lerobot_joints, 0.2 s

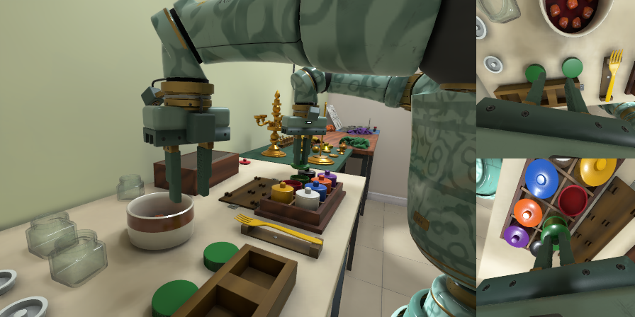R joints 111 35 -100 119 127 -100 1, 418 -118 112, 0 0 -100, 93 38 0, 12. L joints 103 35 -88 72 130 -116 35, 602 245 136, 0 0 -100, -66 -75 0, 34. Torso joints 275. Base. Camera 473 568 265, 17 -96 -22, -98 -18 3
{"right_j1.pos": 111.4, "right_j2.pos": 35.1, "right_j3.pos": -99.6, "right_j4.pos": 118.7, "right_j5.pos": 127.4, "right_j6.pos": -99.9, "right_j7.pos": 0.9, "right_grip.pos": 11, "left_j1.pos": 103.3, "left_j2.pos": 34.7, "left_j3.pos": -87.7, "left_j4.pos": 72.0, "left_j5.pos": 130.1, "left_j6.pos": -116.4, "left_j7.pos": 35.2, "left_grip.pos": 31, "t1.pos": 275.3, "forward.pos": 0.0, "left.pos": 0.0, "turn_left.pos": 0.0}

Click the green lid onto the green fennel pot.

{"right_j1.pos": 110.7, "right_j2.pos": 34.6, "right_j3.pos": -99.6, "right_j4.pos": 118.6, "right_j5.pos": 126.6, "right_j6.pos": -99.5, "right_j7.pos": 0.8, "right_grip.pos": 0, "left_j1.pos": 103.3, "left_j2.pos": 34.8, "left_j3.pos": -87.7, "left_j4.pos": 72.0, "left_j5.pos": 130.1, "left_j6.pos": -116.4, "left_j7.pos": 35.2, "left_grip.pos": 31, "t1.pos": 275.3, "forward.pos": 0.1, "left.pos": -0.2, "turn_left.pos": 0.0}
